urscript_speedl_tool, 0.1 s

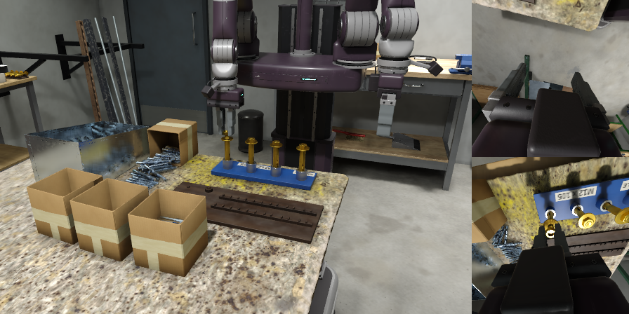R -33 373 1072, 0 100 -1, 94 0 -34, 18. L 346 294 873, 0 100 0, 37 0 93, 94. Base. Camera 509, -1 39 92, 100 2 0

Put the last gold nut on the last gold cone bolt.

speedl(in_tool([0.004, 0.002, 0.012, 0.00, 0.00, 0.00]), a=5) # right
rq_move(227) # right
speedl(in_tool([0.000, 0.000, 0.000, 0.00, 0.00, 0.00]), a=5) # left
rq_move(1) # left
set_base([0.000, 0.000, 0.00])
